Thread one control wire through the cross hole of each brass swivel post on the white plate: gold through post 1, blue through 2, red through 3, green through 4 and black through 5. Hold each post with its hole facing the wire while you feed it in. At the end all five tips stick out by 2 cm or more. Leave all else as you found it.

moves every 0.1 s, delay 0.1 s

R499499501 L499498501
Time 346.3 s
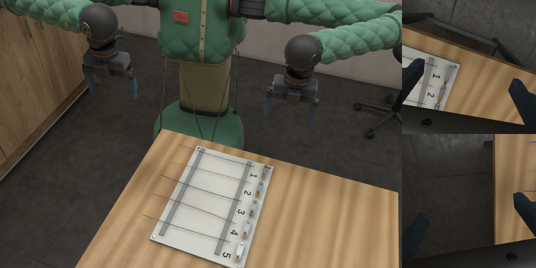C546 R446666448500600500598500478110e353628533 L568681442500600500598500478110e665645519

B501500500
B505500500
B510500500
B514500500
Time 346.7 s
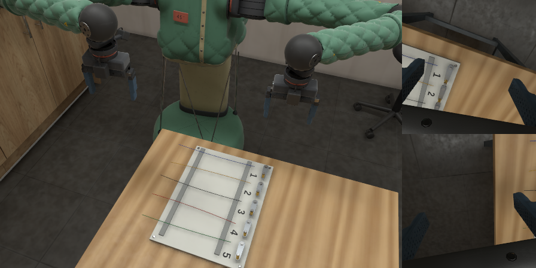C546 R445666447500600500598500478110e353628532 L567681441500600500598500478110e665645518

B519500500
B523500500
B526500500
B530500501
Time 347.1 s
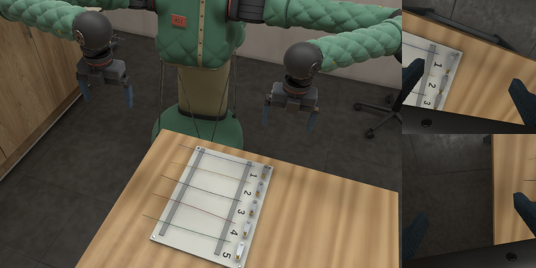C546 R443667439500600500598500478110e351628525 L565681432500600500598500478110e663645511

B532500501
B534500500
B535500500
B535500500
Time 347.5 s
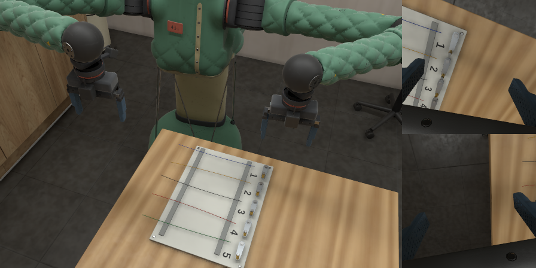C546 R441667425500600500598500478110e348628512 L563681419500600500598500478110e661645498

R500497503 B535500500
B533500500
B530500500
B528500500
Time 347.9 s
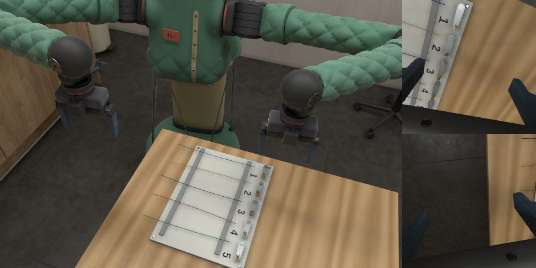C546 R438667411500600500598500478110e345628498 L560681405500600500598500478110e658645484

B526500501
B521500501
B517500500
B512500500
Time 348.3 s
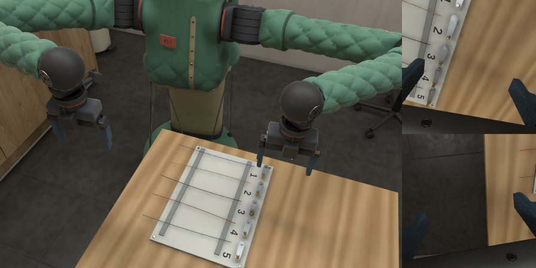C546 R436667402500600500598500479110e343628487 L558681395500600500598500478110e656645474

B507500500
hold
hold
hold
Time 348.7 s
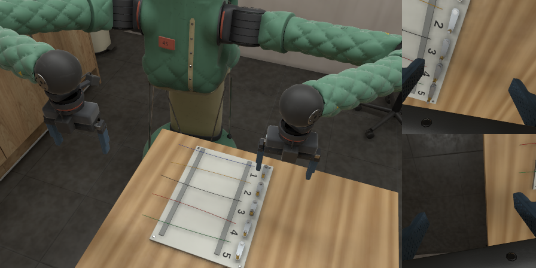C546 R435666399500600500598500478110e342628484 L557681393500600500598500478110e655645471

hold
hold
R504501502501502499493 L499499502501498500491
R510502503501505497486 L500500504502496501482
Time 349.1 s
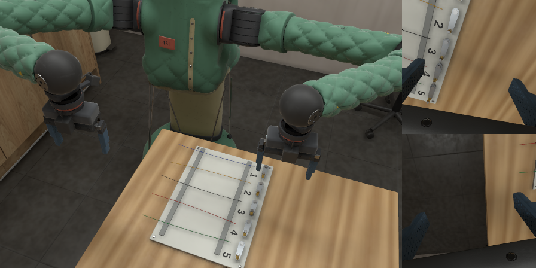C546 R435666399500600500598500478110e342628484 L557681393500600500598500479110e655645471

R519505504502509495500 L500502505503494502500
R526507505503511494493 L500503506504492503491
R532510506504513493500 L500504507506489503500
R534510506504515492494e512510486 L501505508507487504491
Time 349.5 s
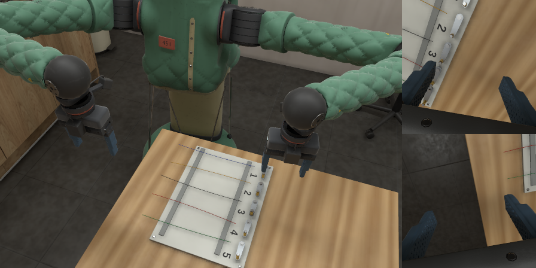C546 R444669401507600504594495465089e344630481 L557682395496600505599504489083e656646471

R534511507504516491500e511510487 L500506509508487504500
R534510507504516491493e510512487 L500506509507487504491
R534510506505515491500e510514487 L500505509507487504500
R534510505505515491493e511513487 L500505508507487504491
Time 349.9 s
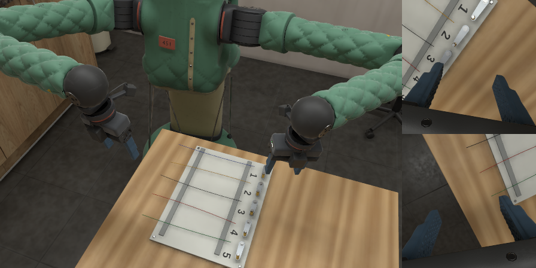C546 R459674403520598507582487444076e348633477 L558686398489598515599510509065e657649473

R534511506504515491500e510514488 L500505508507487504500
R535511506504515491493e510513488 L500505508507487504491
R534510506504515491500 L501506508507487504500
R534509506504516491500 L500505508507487504500
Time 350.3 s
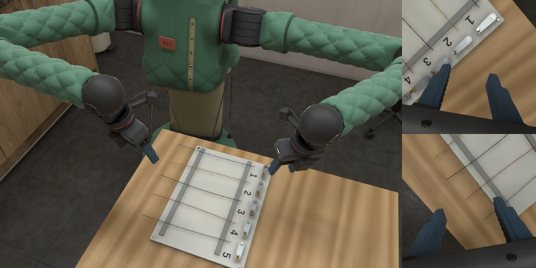C546 R474680405534594507566482427062e351637473 L558689401480595522595514529047e659651476

R533510506504516491500 L500505508507487504500
R533511506504515491500 L500505508508487504500
R533510505504515491500e510512490 L501506508508487504500
R533510505504515491497e511510490 L501506508507487504497
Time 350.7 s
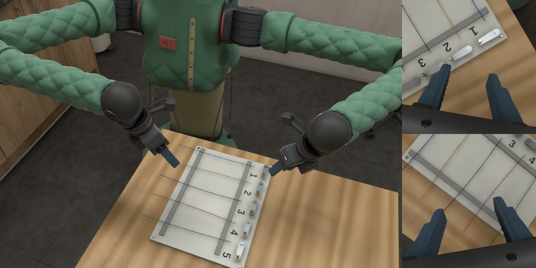C546 R489684407546589504545480413062e354641470 L559692403469591527587515548047e662654479

R534510506504516491500e511510490 L501505508507487504497
R534510506504516491500e513510489 L500505508507487504500
R533510506505515491500e514508489 L500506508507487504500
R533511506505515491500 L501506508507487504500
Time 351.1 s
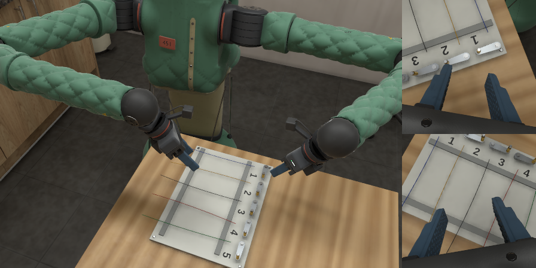C546 R503689409557582498521482404059e358643467 L559695406459586530575513565044e665657483

R533510505504515491500 L501505507507487504500
R533510506504516491500 L501506507507487504500
R532510505504516491500 L501506508507487504500
R531509506504514492500e522490490 L501505507507487504500
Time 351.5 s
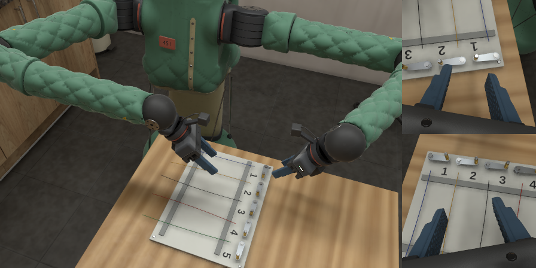C546 R517695410566575489497488401059e363643463 L560698409448580529560510579044e669660489

R526507507503510494500e526462496 L501503506505490503500
R517504505501507496500e532435504 L500501504503494502500
R510501503501506497500e535432508 L500500504502496501500
R508501502501505497500e538440509 L500500503503496501500
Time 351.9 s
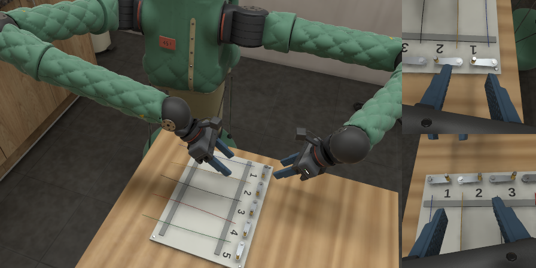C546 R527698412569570482482493402059e373626463 L560700411441576528549506587044e671663494

R508502501501505497500e539453507 L499501503503495501500
R509503501501506498500e538465505 L499501503502495502500
R514505503502507497500e547465505 L500502504503494502500
R518505504502508496500e555465506 L501503505504492502500
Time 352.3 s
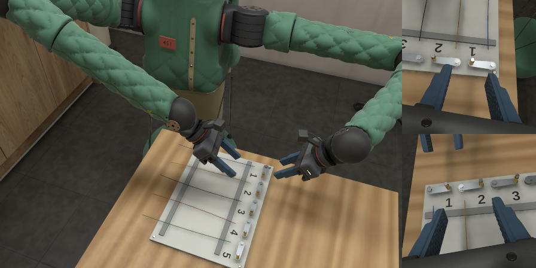C546 R531700412571567478474496404059e389602468 L561701412438574527543504590044e672664496

R516504504502508496500 L501503505504492502500
R510502503501506497500 L500501504503495502500
R503501501
L498499500500499500500
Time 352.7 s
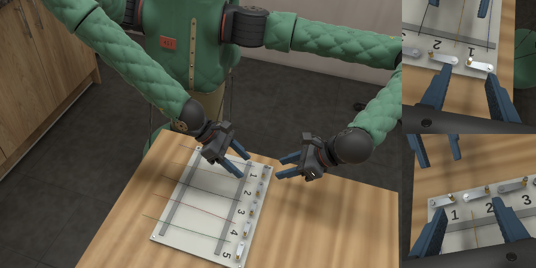C546 R537702413572564473465500406059e407588472 L561703413434571525535500594044e674665500

R499499501
R500498502500500500500
hold
L500498502
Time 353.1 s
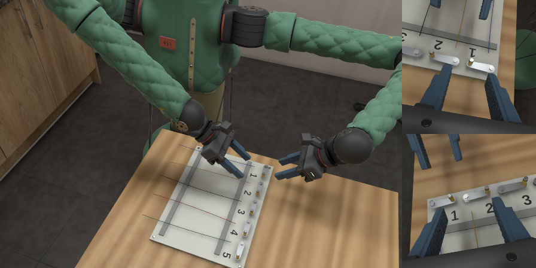C546 R538702413572564473465500406059e409587472 L561703413434571524534500594044e674665500

R499498502 L499497502
R499497502 L499496503
R499497502
hold
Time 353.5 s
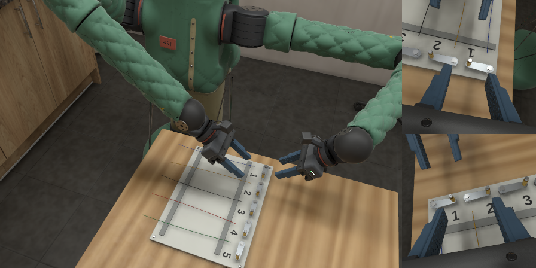C546 R538701413572564473465500406059e409587472 L561702413434571524534500594044e674665500

hold
R497503502500500500484 L497501502500500500491
R495507503500500500467 L495505503500500500481
R491513505 L492510504
R489517506500500500460 L489513505500500500489
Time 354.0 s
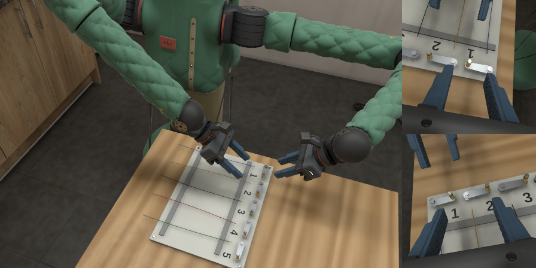C546 R537703414572564473465500406058e409587472 L560703414433571524534500594029e674665500

R489518506500500500478e493518487 L488513506
R490517505e492520486 L488512506
R492515505e495518488 L489511505
R495513504500499500500e500515490 L490509505
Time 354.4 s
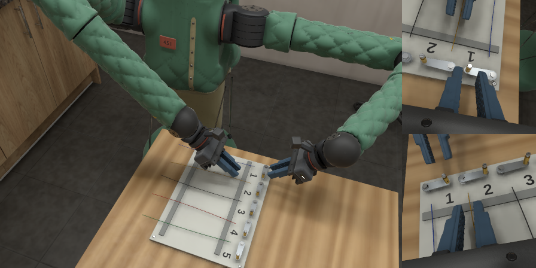C546 R532711416572564473464500407014e407591470 L556709416433571524534500594018e674666499

R497510503e502513491 L493505504
R499508502e502512492 L494503504
R499505501 L495502503
R499503501 L495500502
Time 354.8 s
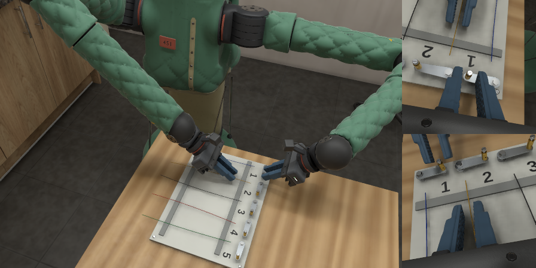C546 R531716417572564474465500406014e407593468 L553713417433571524534500594018e673666498

hold
hold
L500499501
R499500501500500500486 L500499501500500500482
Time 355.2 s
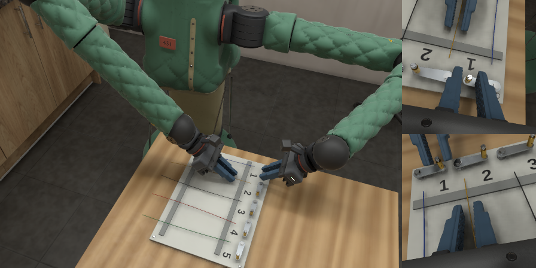C546 R531717416572564473465500406014e407594468 L551713417433571524534500594018e673666497

hold
hold
hold
hold
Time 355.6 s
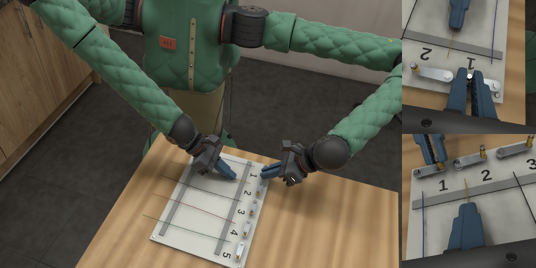C546 R531717416572564473465500406000e407594468 L552714417433571524534500594008e673666497

hold
hold
hold
L498498500e497495495
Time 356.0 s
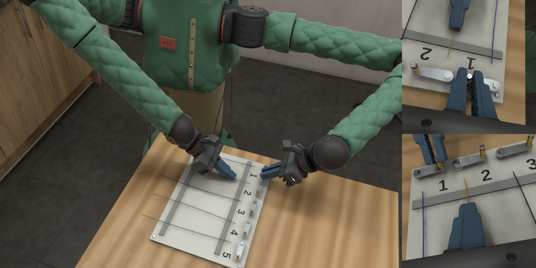C546 R531717416572564473465500406000e407594468 L552714417433571524534500594008e673666497

Le497495494
hold
hold
hold
R501497503 L499498500500502500500
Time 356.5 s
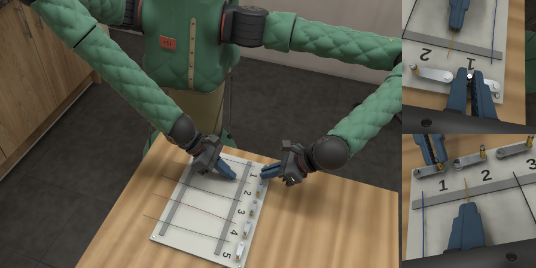C546 R531717416572564473465500406000e407594468 L551714417434570525534500594008e673665497

R501494504 L499498500500504500500
R502491508 L499498500499508500500
R503490511 L499498500499511500500
R506492513 L499498500499514500500
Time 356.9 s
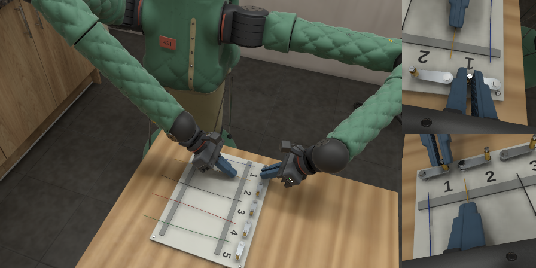C546 R532715418572564474465500406000e408592469 L552714417436570531543500590008e672665495

R507496513 L499498500500514500500
R508499511 L499498500500514500500
R508499506 L499498500499513500500
R506499503 L499498500499509500500
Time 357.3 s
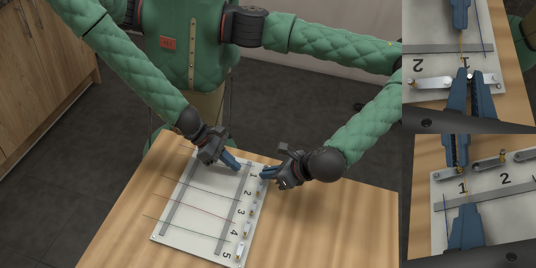C546 R535714422572564474465500406000e413588471 L552714417443570543560500580008e668663487

R504499502 L499498500499506499500
R501498502
hold
L499498500500500500500
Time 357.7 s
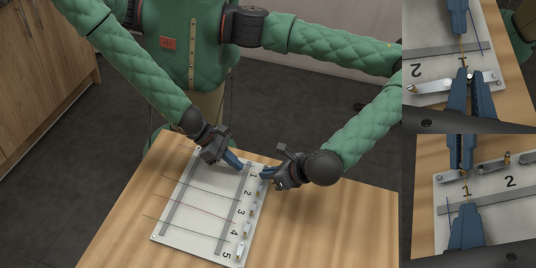C546 R536714423572564474465500406000e415587471 L552714417447571547567500575008e666663484

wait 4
R499499501
R499499500
hold
hold
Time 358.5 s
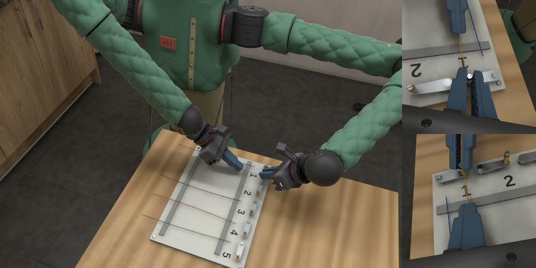C546 R536714423572564474465500406000e415587471 L552714417448571548567500574008e666663484

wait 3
R502498501
R504498501
R505499500
R504499500
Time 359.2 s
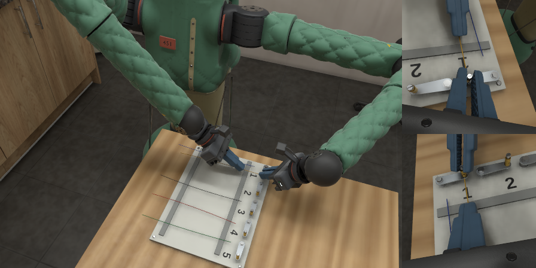C546 R538714422572564474465500406000e416587471 L552714417448571548567500574008e666663484

R503499500
R502498500
hold
R501498501
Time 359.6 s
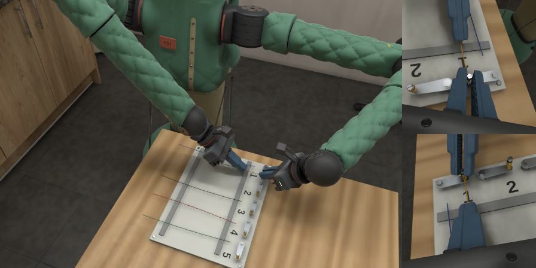C546 R539714422572564474465500406000e417588470 L552714417448571548567500574008e666663484

R502499500
R502499500
hold
R500498501
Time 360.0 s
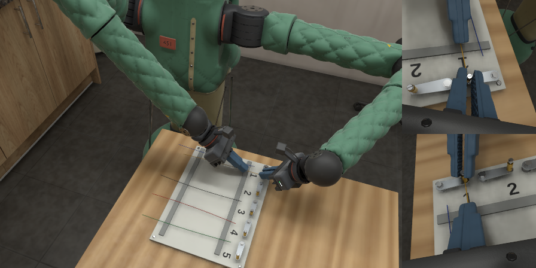C546 R540714422572564474465500406000e418588470 L552714417448571548567500574008e666663484

hold
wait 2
R502498500
R505498499
R509499498
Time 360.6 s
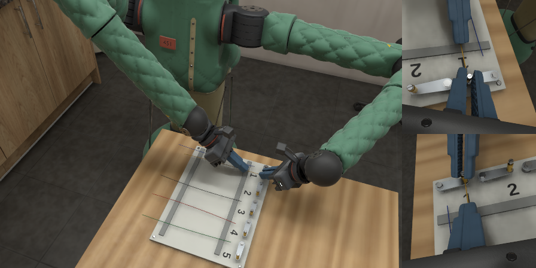C546 R540714421572564474465500406000e418588470 L552714417448571548567499574008e666663484

R511499497
R511498497
R510497497
R508498498
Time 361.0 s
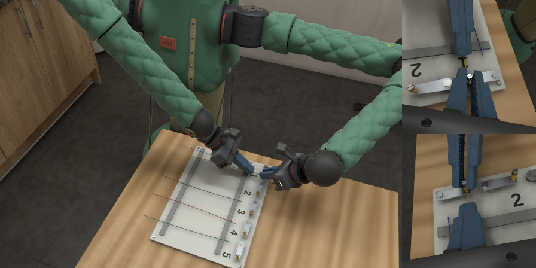C546 R545714420572564474465500406000e422589469 L552714417448571548567499574008e666663484

R505498499
R502498501
R500498501
hold
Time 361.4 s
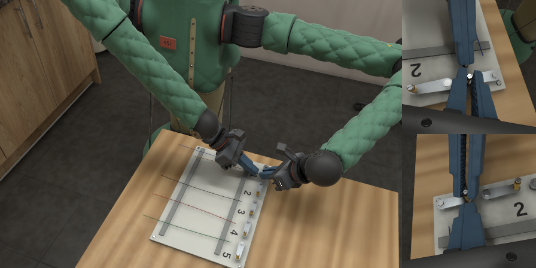C546 R547714419572564474465500406000e424589469 L552714417448571548567499574008e666663484

hold
hold
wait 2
R499498501500499500514 L499498500499499500510
hold
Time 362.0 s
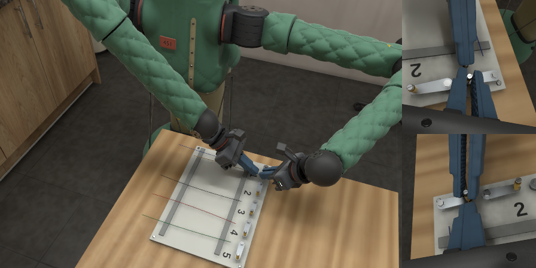C546 R547714419572564474465500406000e424589469 L552714417447571548567500574008e666663484

L499498500500500500500
L499498501
hold
hold
hold
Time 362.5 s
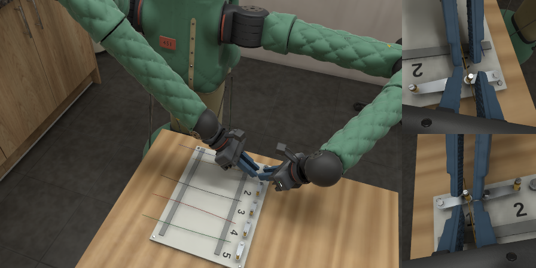C546 R547714419572564474466500406014e423590468 L552714417447571547567500575018e666663484

hold
R497496502 L502496500500498500500
R493493504 L505492498500495500500
R488490509 L508488492500491500500
R484489513499499500500 L508487485499488500500
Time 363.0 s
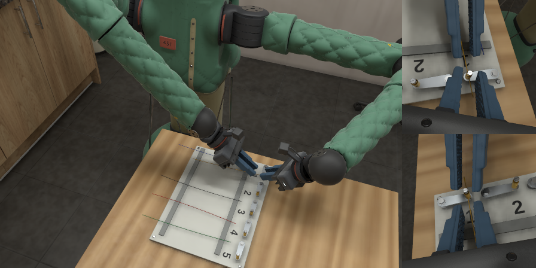C546 R545713420572564474466500406014e422589469 L553712416445570545563500578018e667663485

R482493518 L501491477499485500500
R481499522500499500500 L493497471500484500500
R484501521 L490501472500485500500
R489501517500499500500 L491501478500488500500e494496490
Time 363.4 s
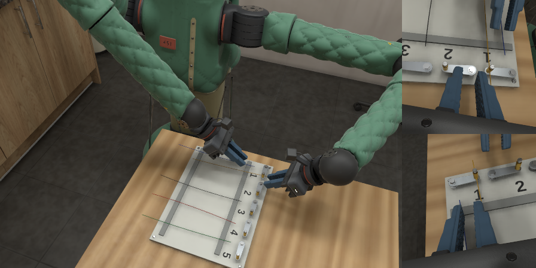C546 R538711427572564475467500406014e417584473 L553710406437571532545500589018e667663486

R493501513 L494499485500492500500
R495500509 L496498491500495500500
R497499504 L498499497499497500500
hold
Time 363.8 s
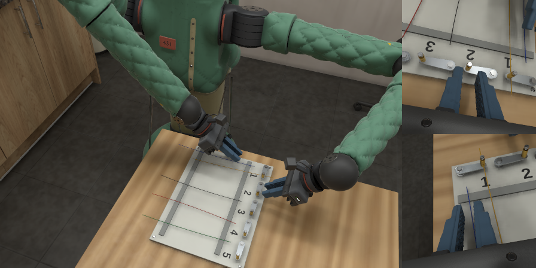C546 R535712432573564475468500405014e415582475 L551710399434570525535499594018e666662484

hold
hold
R500501501 L496500502
R500505501 L493502504
R499507501500499500500 L491504505
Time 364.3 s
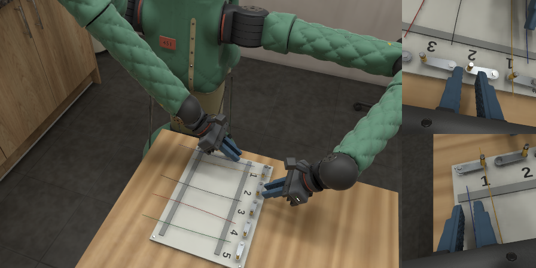C546 R535712432572564475468500405014e415583475 L550710399433571524534500594018e666662484

R499508501 L491504505
R499507501 L491504504
R500506502 L493503504
L495502503
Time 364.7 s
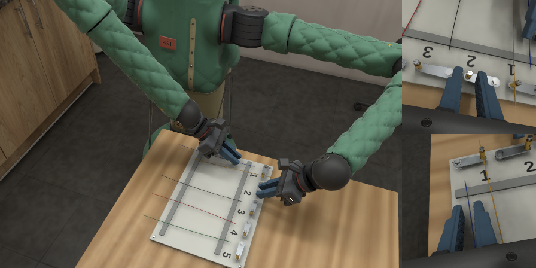C546 R535716432573564476469500405014e416585472 L547713401434571524534500594018e666662483

R500501501
hold
L499499501
L499499501
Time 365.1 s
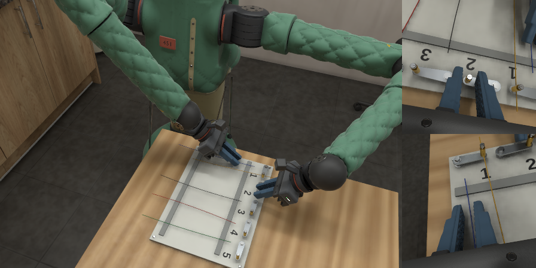C546 R535717432573564476469500405014e416586472 L546713401433571524534500594018e665662483

R499500501500500500486 L499498501500500500482
hold
hold
hold
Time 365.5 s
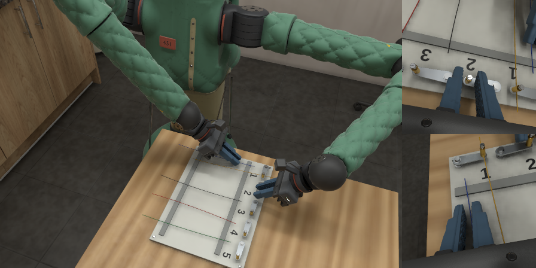C546 R535717432573564476469500405000e416586472 L546714401433571524534500594008e665662483

hold
hold
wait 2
R500496500
R499491499 L499499501500501500500
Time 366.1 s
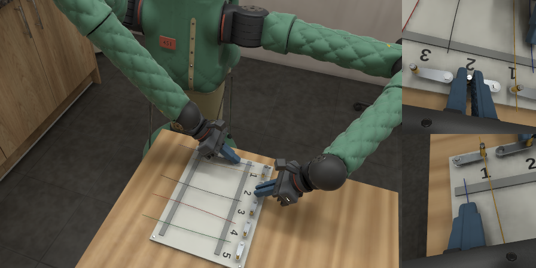C546 R535717432573564476469500405000e416586472 L546714402433571524535500594008e665662483

R498484494 L499499501500503500500
R495481488500501500500 L499499501500505500500
R492486478 L499499501500506500500
R490493470500501500500 L499499501500507499500
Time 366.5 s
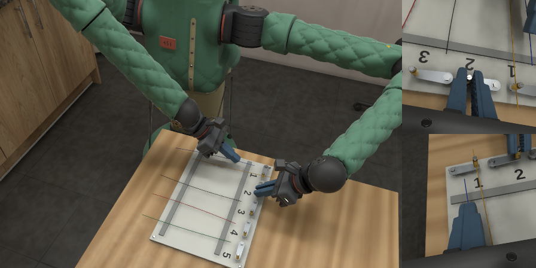C546 R534711428573564475468500405000e412585473 L546714402435570528540500592008e664662481

R490497467 L499499501500509499500
R491498470500501500500 L499499501500509500500
R492500475 L500499501500509500500
R495502480 L500499501500508500500
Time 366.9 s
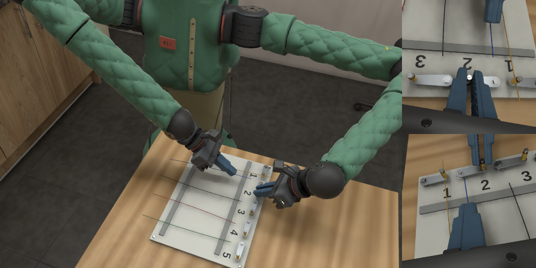C546 R530711414572564475467500406000e402593469 L546714402439570536551500586008e662662478

R499504485 L499499501500506500500
R502506490500501500500 L498499501500505500500
R503505495 L499499501500504500500
R502503498
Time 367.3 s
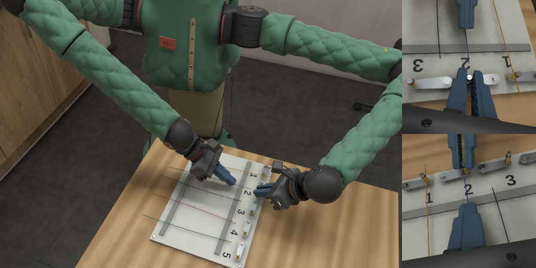C546 R530713408572565474466500406000e400599466 L546714402443570542559500581008e660662475

hold
R500499500
hold
hold
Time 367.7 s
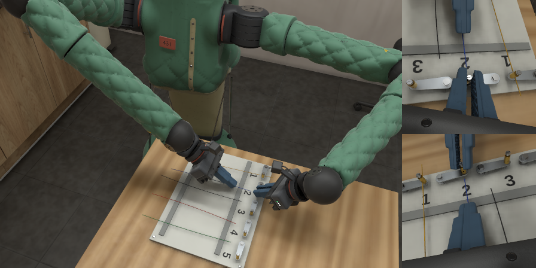C546 R531714407572565474466500406000e401600465 L546714402443570542560500580008e660662474

hold
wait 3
R502498500
R505498499
R506498499
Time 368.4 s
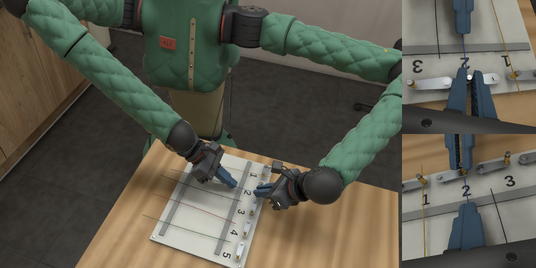C546 R531714407572565474466500406000e401600465 L546714402443570542560500580008e660662474

R504498500
R502498500
R502498500
hold
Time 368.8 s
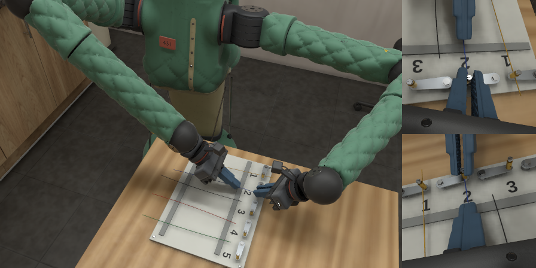C546 R533714406572565474466500406000e403600464 L546714402443570542560500580008e659662474

R501499501
R501499501
R502499500
hold
